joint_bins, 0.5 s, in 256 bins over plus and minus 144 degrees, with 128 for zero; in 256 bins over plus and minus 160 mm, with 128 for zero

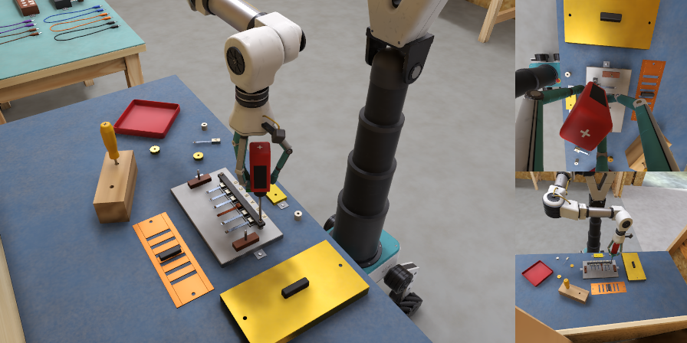R joints 80 21 -97 111 76 -85 123, 479 39 169, 1 -1 -100, 85 -52 2, 24, tips 0 -43 198, 2 6 199, -4 5 198. Torso joints 535. Base. Camera 884 592 808, -45 -59 -67, -79 61 0

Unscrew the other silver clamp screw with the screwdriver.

128 128 128 128 128 128 128 81 128 128 128 128 128 128 128 128 128 128 128 128 128
